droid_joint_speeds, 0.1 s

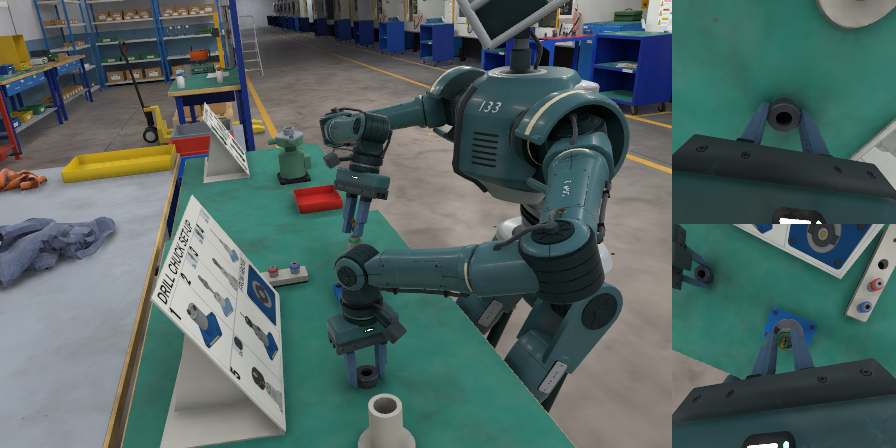R joints 79 24 -78 122 -113 91 60, 387 -1 973, 30 20 -93, 56 -83 0, 21. L joints 73 55 -92 103 -103 76 148, 437 264 815, -1 0 -100, 99 15 -1, 41. Torso joints 384. Base. Camera 599 975 1406, -16 -91 -39, -98 21 -7

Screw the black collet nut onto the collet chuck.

[0.08, -0.02, 0.08, 0.00, 0.11, 0.06, 0.00, 0.81, 0.04, 0.02, 0.02, 0.04, 0.03, 0.05, 0.01, 0.71, 0.001, 0.000, 0.000, 0.00]
